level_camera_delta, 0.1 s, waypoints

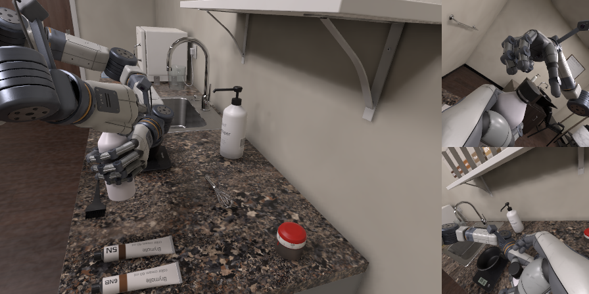R -199 175 473, -45 53 71, 86 4 52, 74, tips 15 4 125, 24 91 125, 6 95 125, -10 40 66, -21 39 59. L -225 265 456, -77 18 -61, -61 9 79, 9, tips 16 -38 119, 22 -60 122, 4 -65 122, -12 -69 122, -31 -72 108. Camera 1378, 3 44 90, 100 -7 0

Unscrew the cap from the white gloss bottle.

R499496502477527502477t500509500i500485500m500485500r500500499l500500500 L501499499500491501491t507464481i498520493m500500500r500500500l502503500
